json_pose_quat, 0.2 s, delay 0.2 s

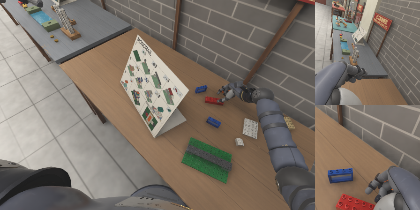R 665 -196 56, 0 50 -87, 100 0 0, 24, tips 15 20 124, 15 74 125, 6 43 73, -10 40 66, -21 39 59. L 420 369 560, 73 -39 -56, -52 -85 -8, 96, tips 15 12 123, 21 -106 124, 4 -106 125, -13 -107 122, -28 -104 102. Base. Head 13 55. Camera 120 16 680, 55 12 -82, 22 -98 0
{"right": {"position": [0.665, -0.196, 0.056], "rotation": [0.184, -0.684, -0.682, -0.183], "gripper": 0.024, "thumb": [0.015, 0.020, 0.124], "index": [0.015, 0.074, 0.125], "middle": [0.006, 0.043, 0.073], "ring": [-0.010, 0.040, 0.066], "little": [-0.021, 0.039, 0.059]}, "left": {"position": [0.420, 0.369, 0.560], "rotation": [0.091, 0.844, -0.256, 0.462], "gripper": 0.096, "thumb": [0.015, 0.012, 0.123], "index": [0.021, -0.106, 0.124], "middle": [0.004, -0.106, 0.125], "ring": [-0.013, -0.107, 0.122], "little": [-0.028, -0.104, 0.102]}, "base": [0.000, 0.000, 0.000], "head": [0.221, 0.966]}

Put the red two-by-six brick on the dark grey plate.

{"right": {"position": [0.667, -0.186, 0.022], "rotation": [0.183, -0.684, -0.682, -0.183], "gripper": 0.027, "thumb": [0.015, 0.018, 0.124], "index": [0.015, 0.076, 0.125], "middle": [0.006, 0.043, 0.074], "ring": [-0.010, 0.041, 0.066]}, "left": {"position": [0.420, 0.368, 0.560]}}
